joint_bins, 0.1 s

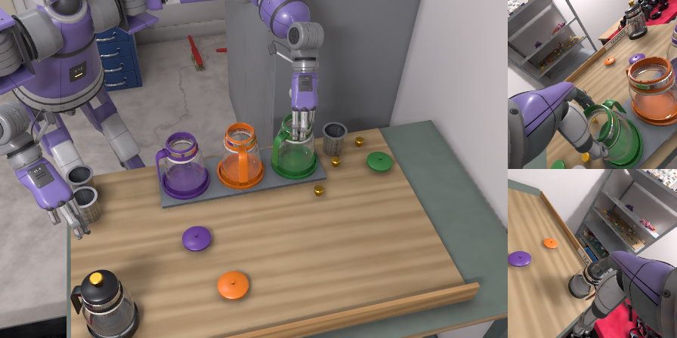R joints 119 71 -75 112 72 -76 42, 531 -298 248, 0 0 -100, 100 0 0, 96, tips 15 -10 124, 24 104 125, 6 104 125, -10 40 66. L joints 126 59 -100 76 113 -54 -32, 609 305 171, 0 0 -100, -74 67 0, 80, tips 15 0 124, 24 -95 125, 6 -96 125, -10 -40 66. Torso joints 399. Base. Camera 1281 -475 1125, -49 46 -74, 68 73 0

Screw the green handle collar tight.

128 128 128 128 128 128 128 255 128 128 128 128 128 128 128 128 128 128 128 128 128 128 128 128 128 128 128 186 128 126 128 128 130 128 128 130 128 128 128 128 128 128 128 128
